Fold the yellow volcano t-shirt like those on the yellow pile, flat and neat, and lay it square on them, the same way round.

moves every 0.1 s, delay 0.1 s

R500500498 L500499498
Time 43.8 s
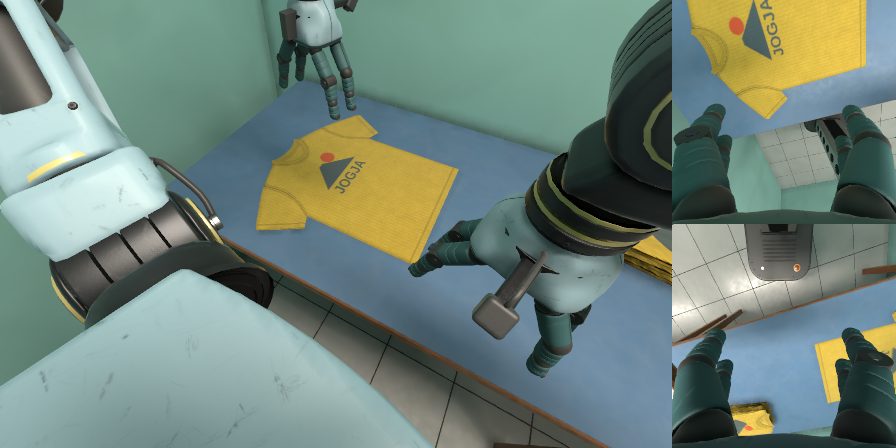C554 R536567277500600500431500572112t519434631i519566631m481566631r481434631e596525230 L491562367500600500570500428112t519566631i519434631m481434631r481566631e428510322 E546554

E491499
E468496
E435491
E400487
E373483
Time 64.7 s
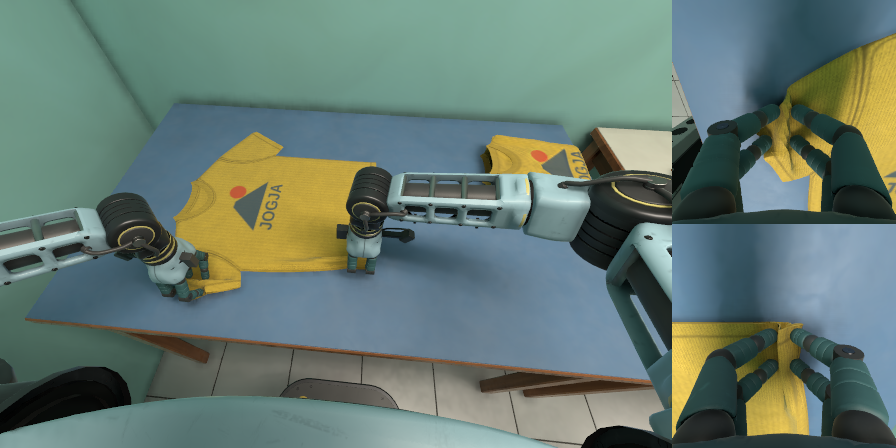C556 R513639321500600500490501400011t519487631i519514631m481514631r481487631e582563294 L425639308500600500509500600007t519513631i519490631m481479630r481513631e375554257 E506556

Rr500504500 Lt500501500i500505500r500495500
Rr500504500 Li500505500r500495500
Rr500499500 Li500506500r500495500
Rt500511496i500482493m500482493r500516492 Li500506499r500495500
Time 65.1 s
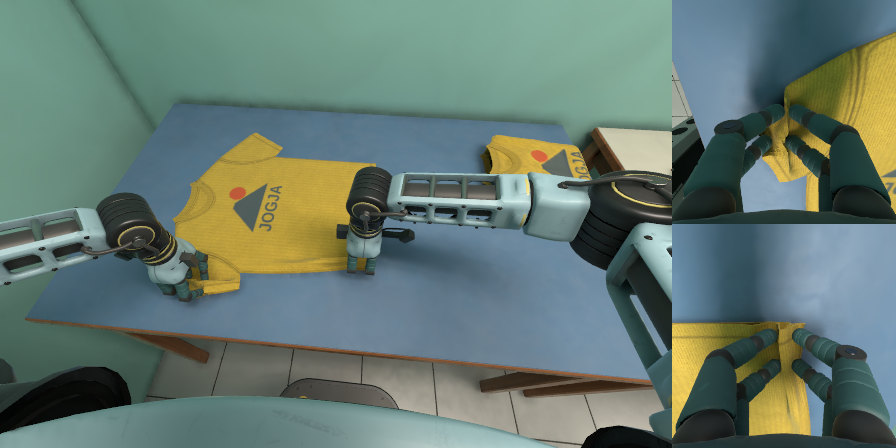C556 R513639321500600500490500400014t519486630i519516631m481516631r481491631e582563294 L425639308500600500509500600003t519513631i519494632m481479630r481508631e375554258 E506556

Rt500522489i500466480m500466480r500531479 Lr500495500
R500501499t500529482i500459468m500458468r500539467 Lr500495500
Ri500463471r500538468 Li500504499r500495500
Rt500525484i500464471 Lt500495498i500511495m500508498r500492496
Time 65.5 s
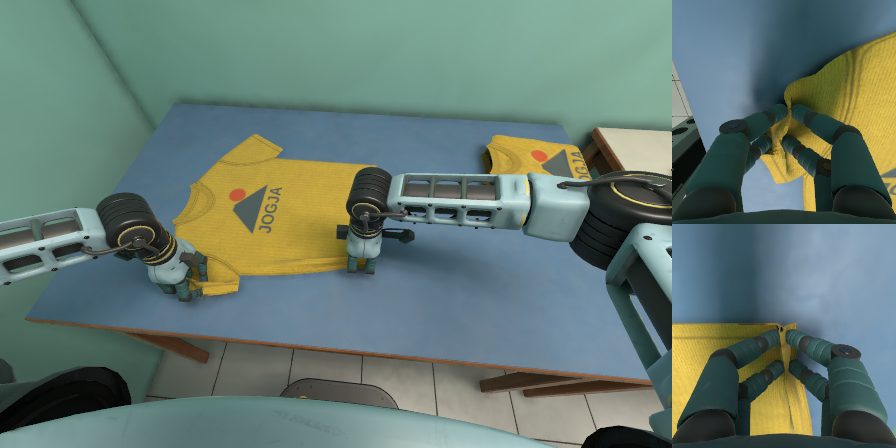C556 R513639321500600500490500400000t519491628i519508628m481511629r481494629e582564294 L425639308500600500509500600002t519514631i519496632m481479630r481504631e375554257 E506556

Lt500482492i500528482m500526489r500476484
Lt500472483i500540465m500540476r500464468
Lt500469480i500543459m500541472r500463464
hold
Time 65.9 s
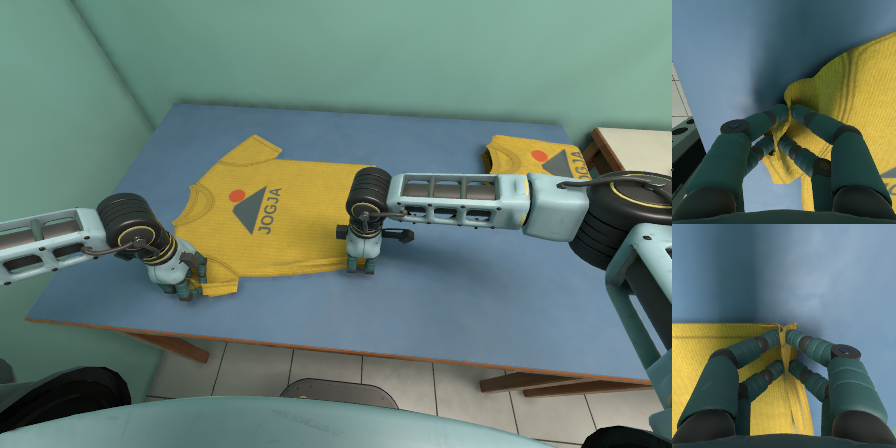C556 R513639321500600500490500400000t519491628i519508628m481511629r481494629e582564294 L425639308500600500509500600000t519513630i519497631m481484629r481500629e375554258 E506556

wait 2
R501498500 L500497500
R501497500 L501492501
R501495501 L501487502
R501494501 L501484502
R502492501 L501482502
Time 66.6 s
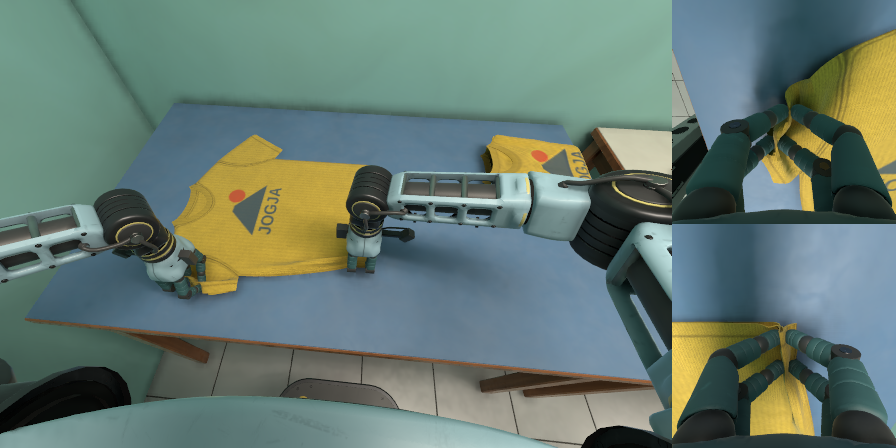C556 R513638321500600500490500400000t519491628i519508628m481511629r481494629e582563294 L425636308500600500509500600000t519513630i519497631m481484629r481500629e375553257 E506556

R502491501 L502480503
R502491501 L503478503
R502490500 L502476503
R502490498 L502474503
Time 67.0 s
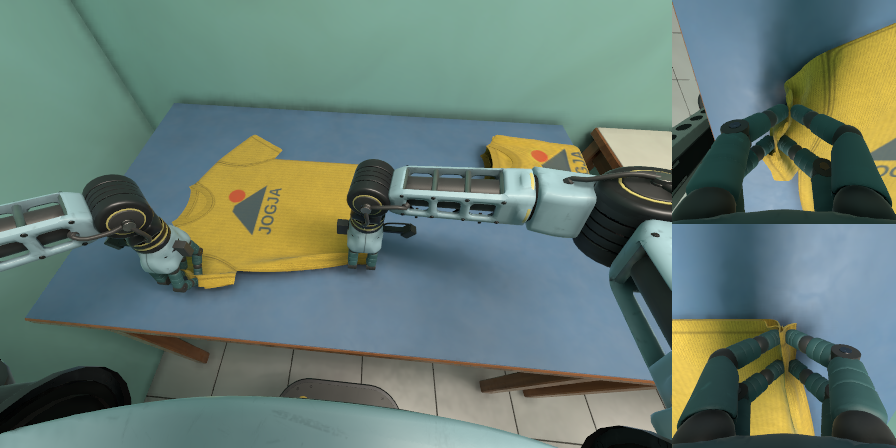C556 R514635322500600500490500400000t519491628i519508628m481511629r481494629e583562294 L425629310500600500509500600000t519513630i519497631m481484629r481500629e375551256 E506556

R502489495 L502472503
R502488492 L503470501
R502487489 L504469501
R503487485 L504468499
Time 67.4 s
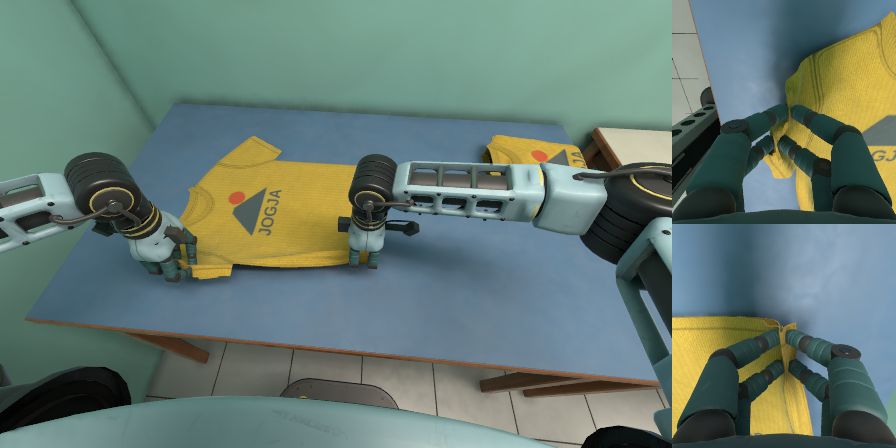C556 R514631320500600500490500400000t519491628i519508628m481511629r481494629e584560294 L426620310500600500509500600000t519513630i519497631m481484629r481500629e374550255 E506556

R503486481 L505467499
R505484476 L506465497501500500500
R506481474501500500500e513488496 L508464496
R508476475 L510463495
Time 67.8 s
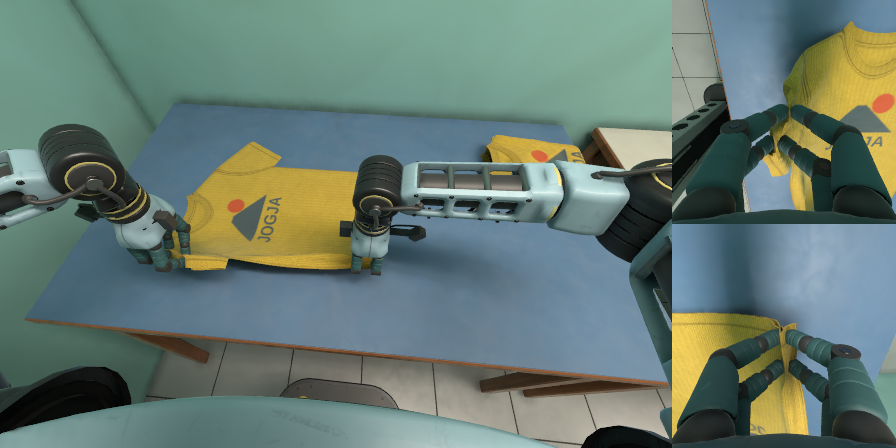C556 R515626313500600501490501400000t519491628i519508628m481511629r481494629e588558293 L427608310500600501509499600000t519513630i519497631m481484629r481500629e374548255 E506556

R510471479 L511463494501501500500
R512468482500500500500 L513462494
R513466483501499500500 L513462494
R514464484 L514461493501500500500
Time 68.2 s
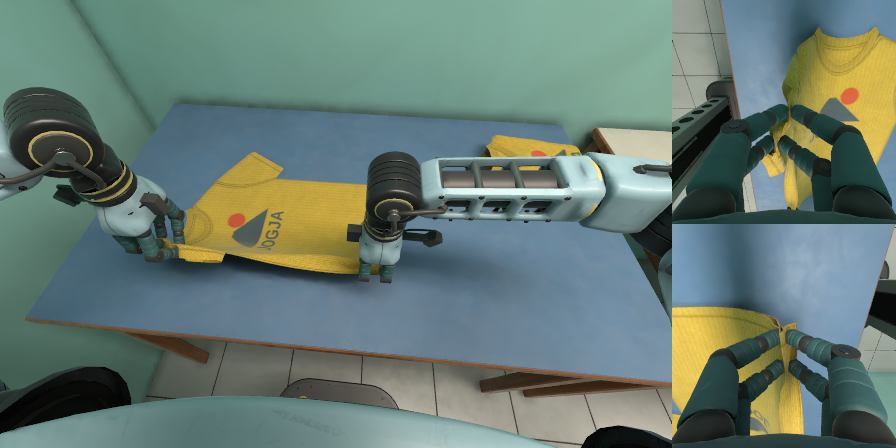C556 R518616307500600502490502400000t519491628i519508628m481511629r481494629e593553291 L431596309500600502510498599000t519513630i519497631m481484629r481500629e374548256 E506556

R513463484 L514461492
R513463485 L514461492
R513463485501500499500 L514462492501500500500
R513463486 L514462492
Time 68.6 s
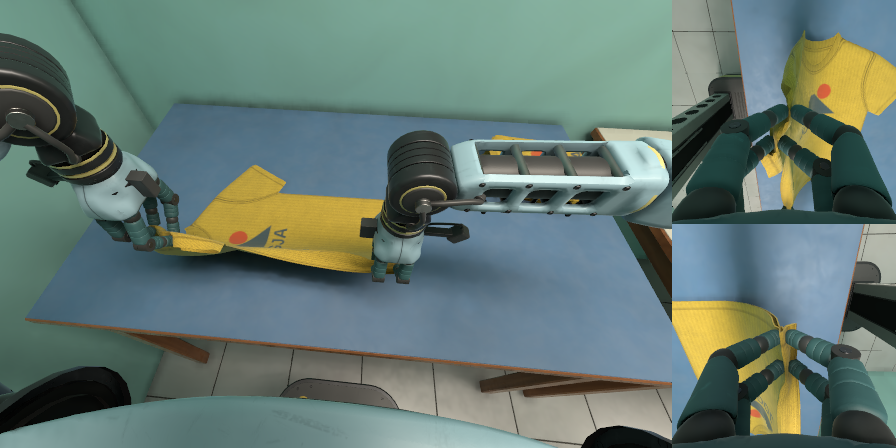C556 R522604302500600503491503400000t519491628i519508628m481511629r481494629e598547288 L435584307500600504509496599000t519513630i519497631m481484629r481500629e375548261 E506556

R513463486502500499500 L513463491502500500500
R512464486 L512463490
R512464486502500500500 L512464489502500500500
R511465485502500500500 L512464489502500500500e508490518
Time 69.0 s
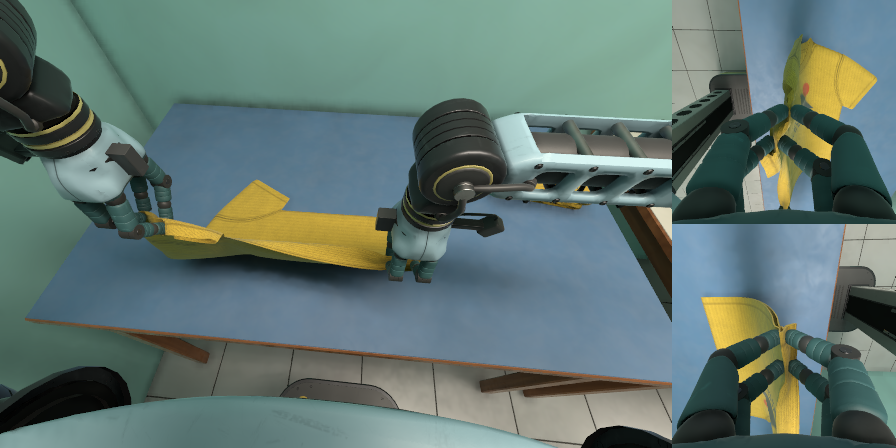C556 R526592298500600506491506401000t519491628i519508628m481511629r481494629e601542285 L439571304500600506509494599000t519513630i519497631m481484629r481500629e378547268 E506556

R511466485502500500500 L512465489502500500500e507488517
R511467485502500499500 L511466488502500500500e508482514
R511468485502500499500 L511468487502500500500e506482511
R511469485502500499500 L510469487502500500500e506478507
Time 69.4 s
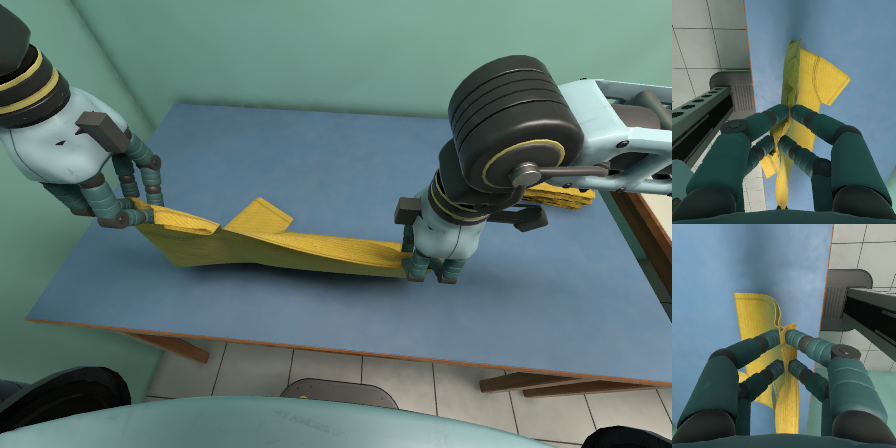C556 R530581294501600508491508401000t519491628i519508628m481511629r481494629e604537281 L443560301500600509509491599000t519513630i519497631m481484629r481500629e380542272 E506556

R510470486 L510470487502500500500e506476505
R509472486502500500500 L509471488e505475502
R509473487 L509472488502500499500e506476501
R509475487502500500500 L509475488e505478499
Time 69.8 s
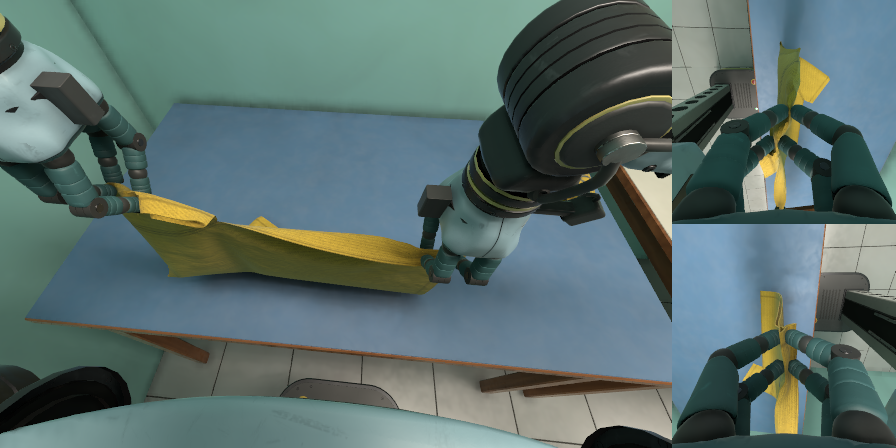C556 R532572289501599511491511401000t519491628i519508628m481511629r481494629e607532278 L446551297500599511509489599000t519513630i519497631m481484629r481500629e382534274 E506556

R508477488 L508476488e506479499
R507479488501500499500 L508478489501500500500e506481500
R507480489501500499500 L507480490501500500500e505482498
R506482490 L506482491502500500500e505484498
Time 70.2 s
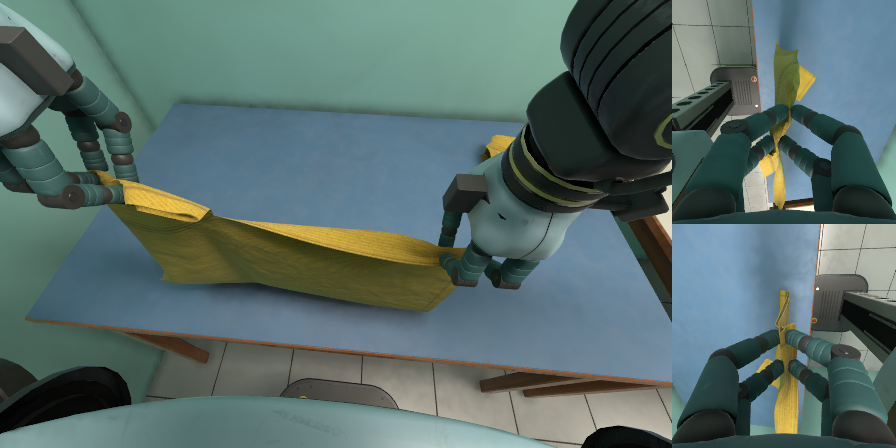C556 R535564286501599512491512401000t519491628i519508628m481511629r481494629e608529275 L448543294501599512509488599000t519513630i519497631m481484629r481500630e384527273 E506556

R506483490501500500500 L506484491e504485497
R505486491501500500500 L505485491e504487497
R504488492 L504487493e503489497
R503492495 L503492495
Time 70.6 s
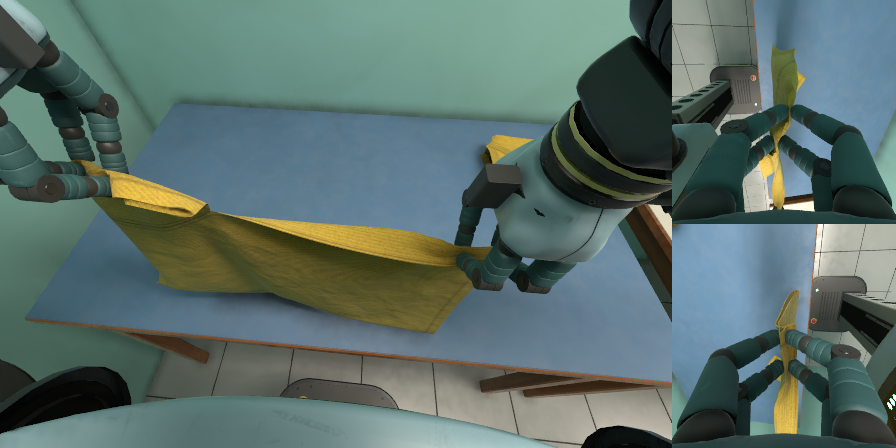C556 R537559283501599513491513401000t519491628i519508628m481511629r481494629e609527273 L450538291501599514509486599000t519513630i519497631m481484629r481500630e385523272 E506556

hold
hold
L500499499
hold
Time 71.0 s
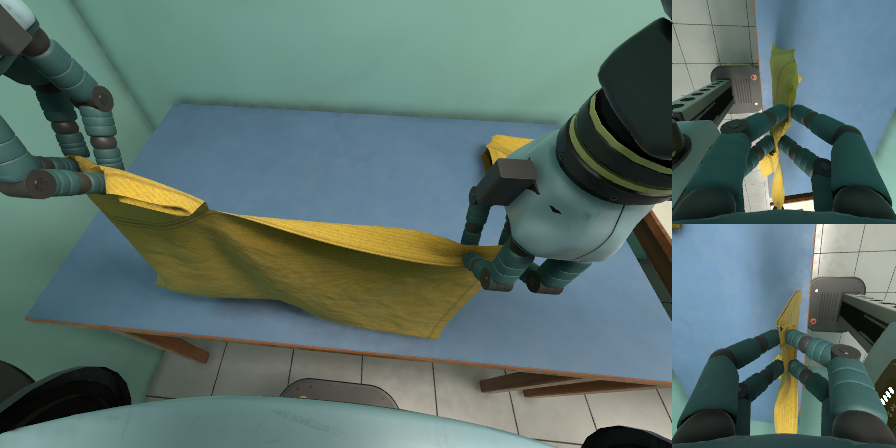C556 R537558283501599513491513401000t519491628i519508628m481511629r481494629e609526273 L450537291501599513509486599000t519513630i519497631m481484629r481500630e385522272 E506556

L500499498
hold
hold
hold
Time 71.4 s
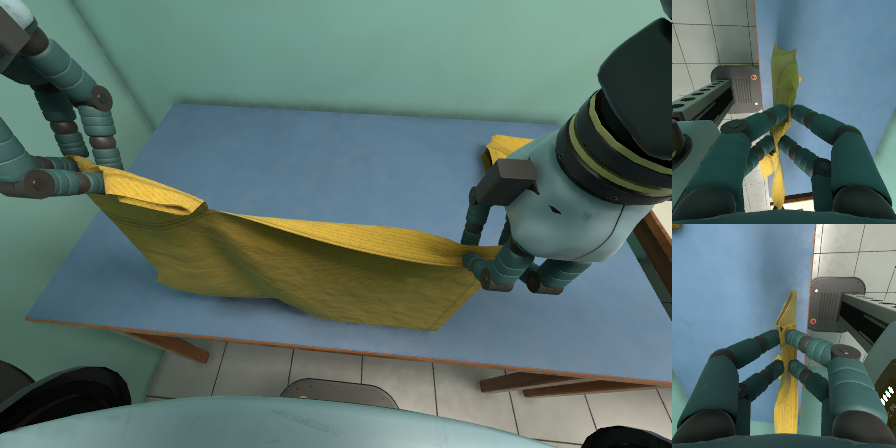C556 R537558283501599513491513401000t519491628i519508628m481511629r481494629e609526273 L450537291501599514509486599000t519513630i519497631m481484629r481500630e385522272 E506556

hold
R500499499 L500499498
R501494498e501492498 L500494498e499495500
R501486498e501484497 L500486498e499487500
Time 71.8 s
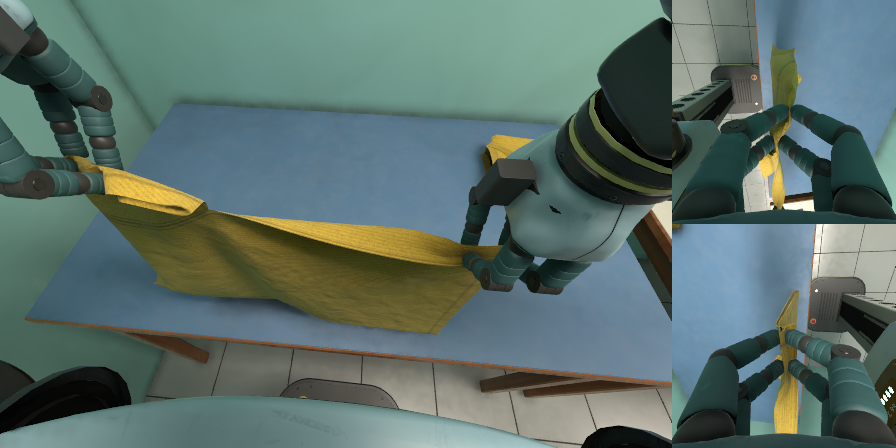C556 R537558283501599513491513401000t519491628i519508628m481511629r481494629e609526273 L450537291501599514509486599000t519513630i519497631m481484629r481500630e385522272 E506556

R501477498e501476498 L500477499e500478500
R500469499501500500500e500472499 L500469498e501472501
R500466499e499470500 L500466499e502470501
R500468499e499471500 L501468499e501471501
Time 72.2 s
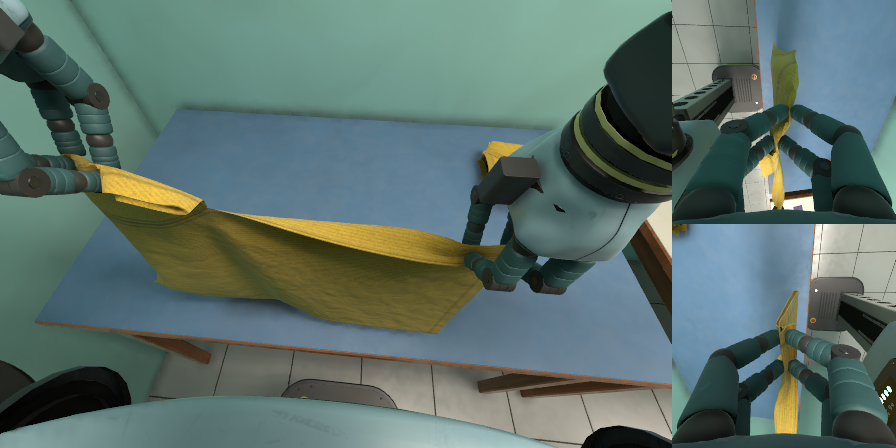C556 R537557283501599514491514401000t519491628i519508628m481511629r481494629e609527272 L450536291501599513509486599000t519513630i519497631m481484629r481500630e385523272 E506556

R500472499e500473500 L501471499e500473501
R500474499e500474500 L501474499e500474500
R500475499e500475500 L500475499e499475500
R500474499e500475500 L500474498e499475500
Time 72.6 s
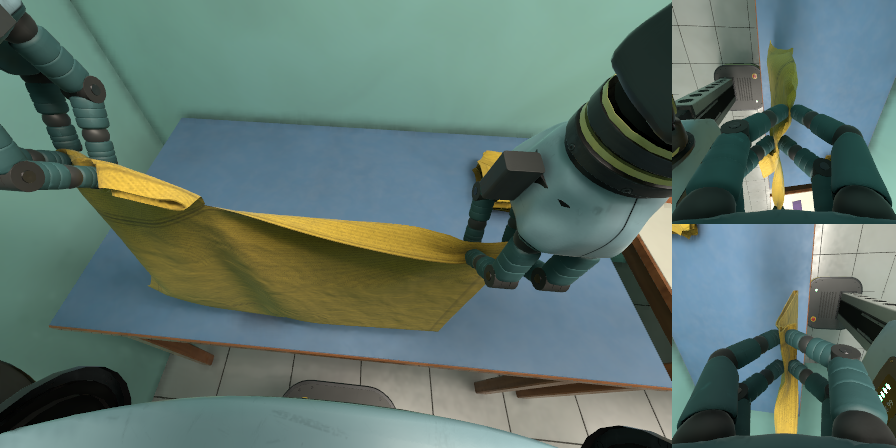C556 R537556283501599514491514401000t519491628i519508628m481511629r481494629e609525272 L450535291501599513509486599000t519513630i519497631m481484629r481500630e386521272 E506556

R501474499e500475500 L500474498e500475500
R501475499e501476500 L500475498e499475500
R501480498e502477500 L500480499e498477499
R500488498e501483500 L500487499
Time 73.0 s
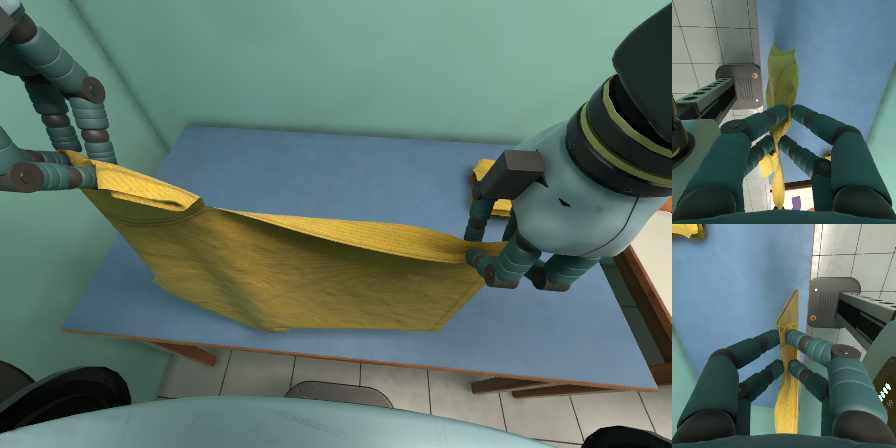C556 R537557283501599514491514401000t519491628i519508628m481511629r481494629e609525272 L450536291501599514509486599000t519513630i519497631m481484629r481500630e386521272 E506556

Re501491500
hold
hold
hold
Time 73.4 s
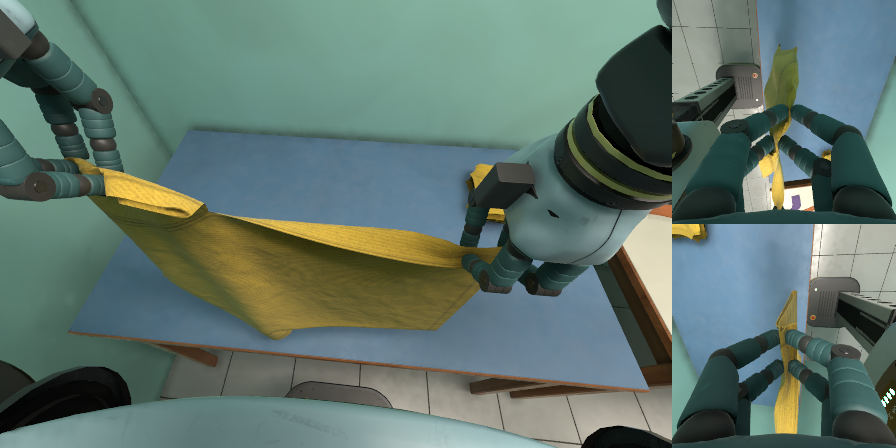C556 R537559283501599514491514401000t519491628i519508628m481511629r481494629e609526272 L450538291501599513509486599000t519513630i519497631m481484629r481500630e385522272 E506556

R501499499
L501499498
hold
hold
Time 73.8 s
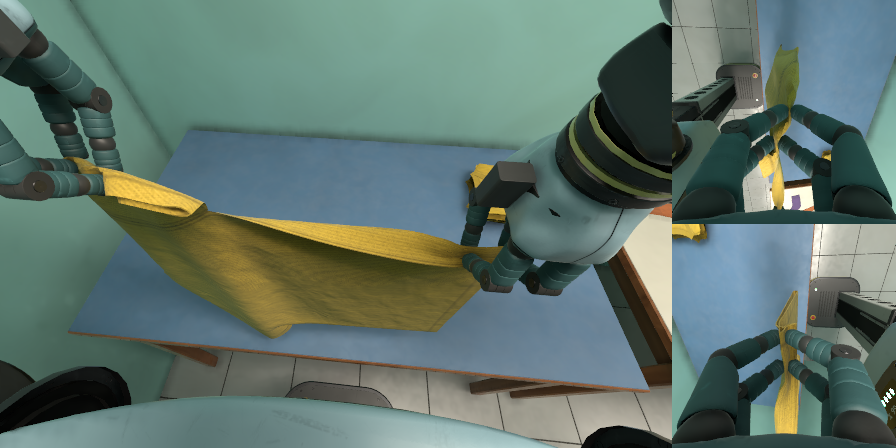C556 R537559283501599514491514401000t519491628i519508628m481511629r481494629e609526272 L450537291501599514509486599000t519513630i519497631m481484629r481500630e385522272 E506556

hold
hold
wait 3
R500503499 L500503500
R500506500 L500506501
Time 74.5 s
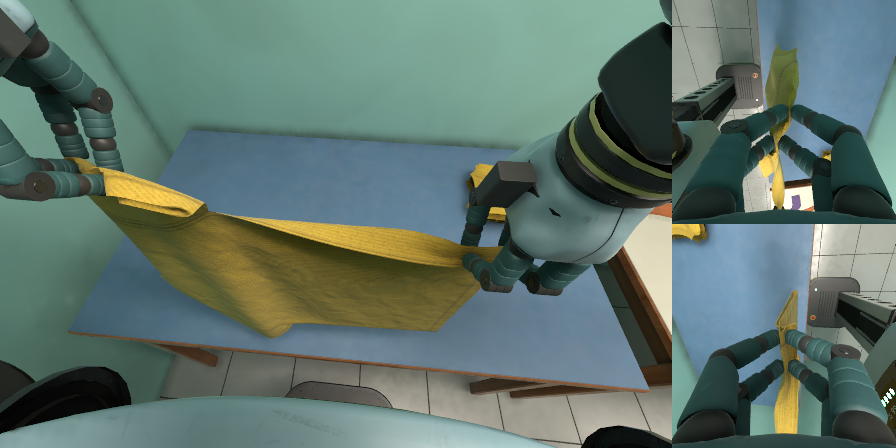C556 R537559283501599514491514401000t519491628i519508628m481511629r481494629e609526272 L450538291501599514509486599000t519513630i519497631m481484629r481500630e385522272 E506556

R500510502 L500510503501500499500
R501512504 L501512504
R501513506 L501513505
R501513506 L501513506
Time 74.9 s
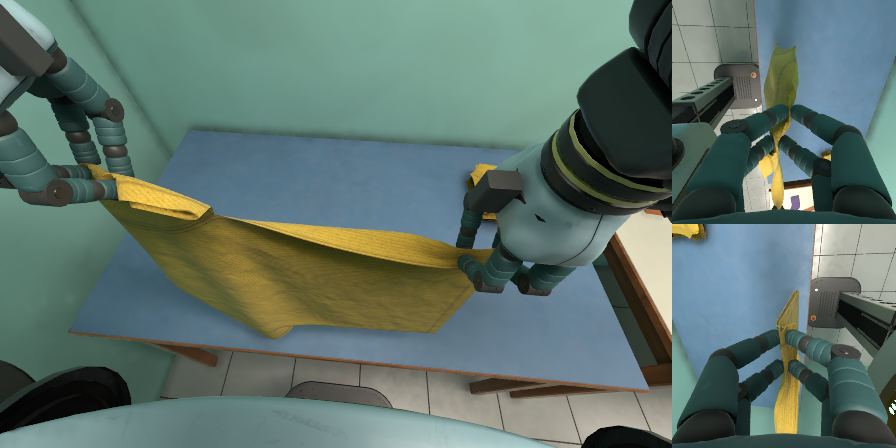C556 R537562284501599514491514401000t519491628i519508628m481511629r481494629e610528273 L450541292502599514509486599000t519513630i519497631m481484629r481500630e384524272 E506556

R501513508 L501513509
R501513510 L502513511
R502513514 L502513514
R502513516 L502513515
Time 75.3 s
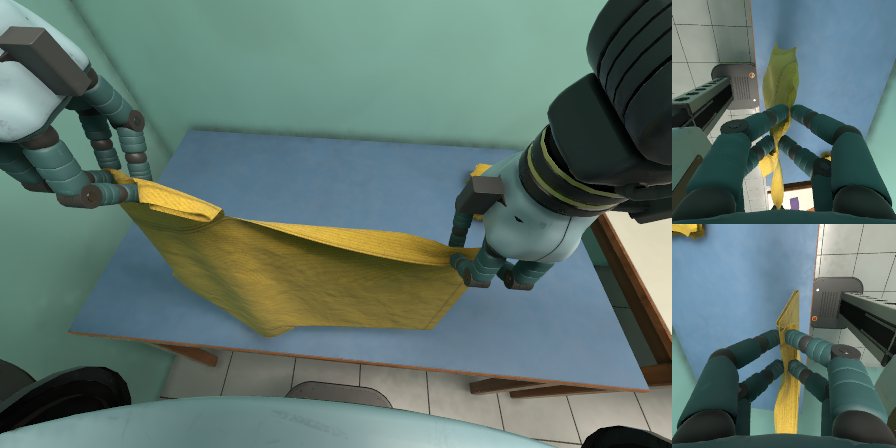C556 R537567288501599514491514401000t519491628i519508628m481511629r481494629e610531273 L451546296502599514509486599000t519513630i519497631m481484629r481500630e384526272 E506556

R503514519 L502513518
R502514520 L502513520
R503514522 L503513522
R503515523 L503514523
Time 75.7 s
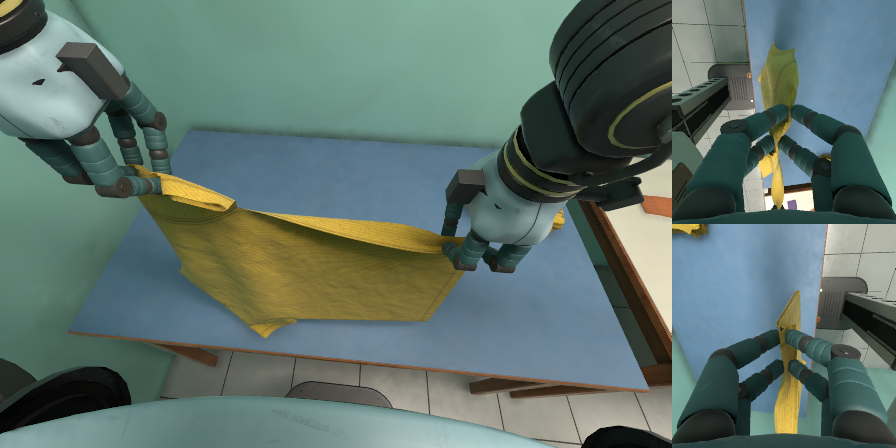C556 R538572295501599514491514401000t519491628i519508628m481511629r481494629e610534274 L451550303502599514509486599000t519513630i519497631m481484629r481500630e384528274 E506556

R503516524 L503515524
R503517524 L503517524
R503518523 L503519524502501500500
R502520523502500500500 L502520523
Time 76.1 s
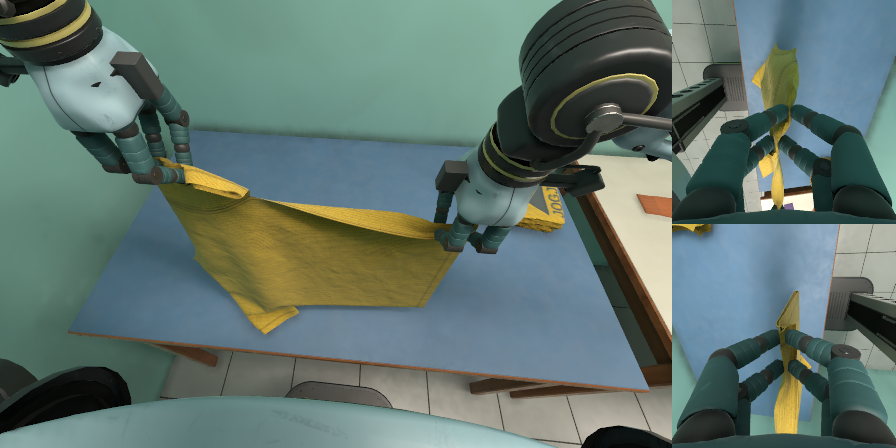C556 R539577303501599513491514401000t519491628i519508628m481511629r481494629e610537275 L452556311502599514509486599000t519513630i519497631m481484629r481500630e385530277 E506556

R502521523 L502521523503500500500
R502522523503500500500 L502522523
R503523523503500500500 L503523523503500500500
R503524524503500500500 L503524524503500500500e503504506
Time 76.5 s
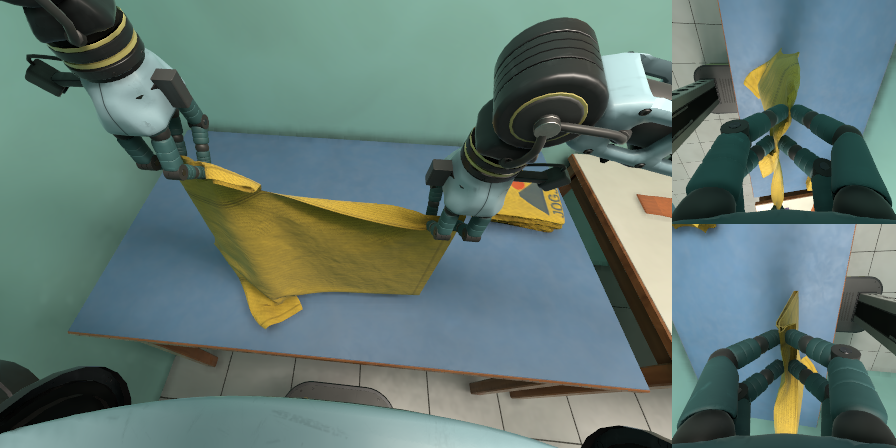C556 R540585311502599515491515402000t519491628i519508628m481511629r481494629e610541277 L453564319502599516509484598000t519513630i519497631m481484629r481500630e386532279 E506556

R503525524503500500500 L503524524
R503526524503500500500 L503525524503500499500
R503526524503500500500 L503525524503500499500
R503527525503501500500 L503526525503500499500
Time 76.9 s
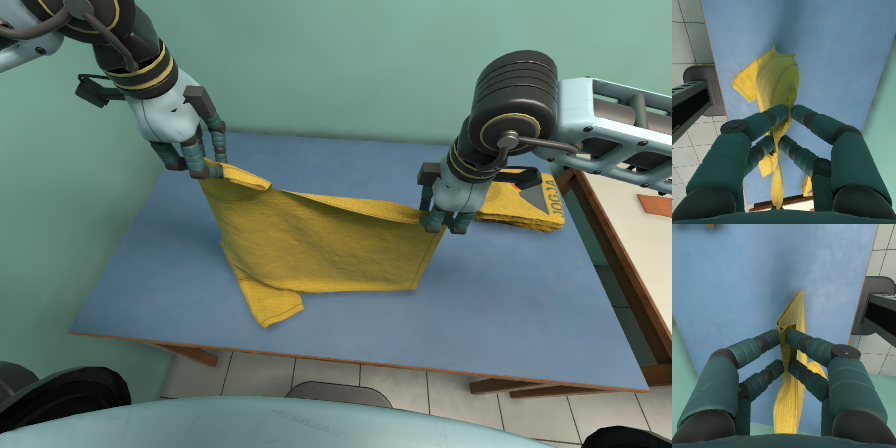C556 R540593319502598518491518402000t519491628i519508628m481511629r481494629e609545278 L454572328502598518509482598000t519513630i519497631m481484629r481500630e387534281 E506556

R502527525503500500500 L503526525503500500500
R502527525503500500500e494509507 L503527525503500500500
R503527525504500500500e494507507 L503527525503500500500
R503527525 L502527525503500499500
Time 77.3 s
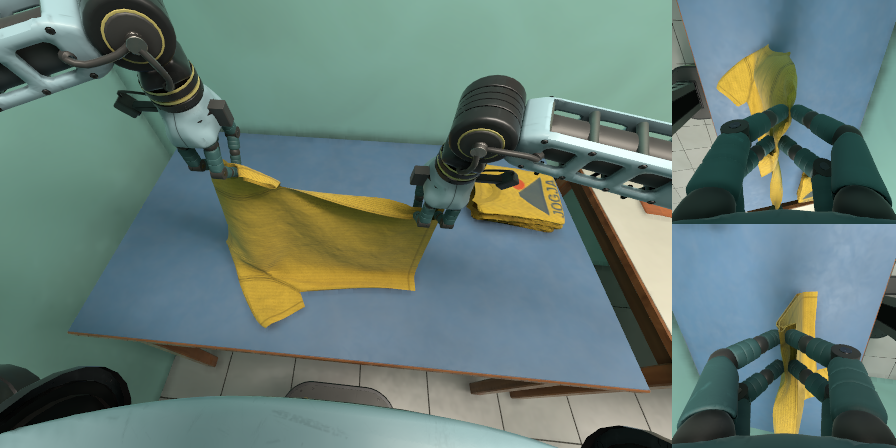C556 R541602328502598520491520402000t519491628i519508628m481511629r481494629e607548280 L455581336502598521509479597000t519513630i519497631m481484629r481500630e389536285 E506556

R503527524503500500500 L502527524503500499500
R503526525503500500500 L502526525504500499500
R503526525504500500500 L503526525
R502526525 L503525525504500500500
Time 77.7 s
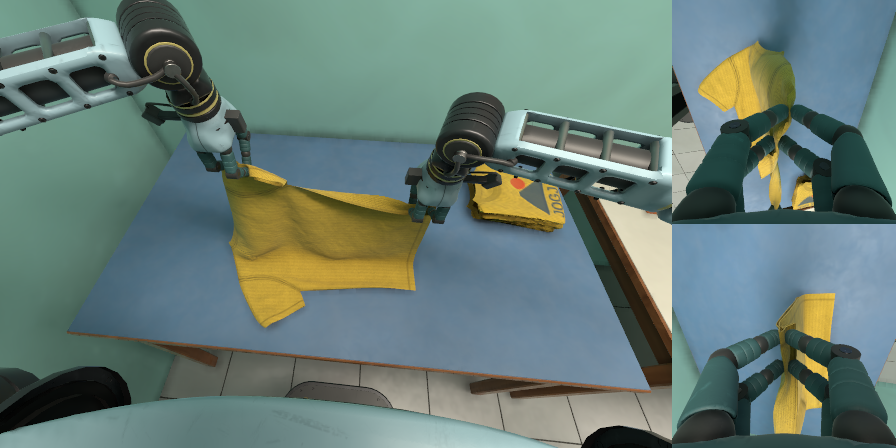C556 R542611337502597523491523403000t519491628i519508628m481511629r481494629e605551282 L455590345503597523509477597000t519513630i519497631m481484629r481500630e391539288 E506556

R502525525504500500500 L503525525504500500500e509506511
R502525524504500500500 L503525524504500500500e510505511
R502524523504500500500 L503524524
R502524523504500500500 L503524523504500499500
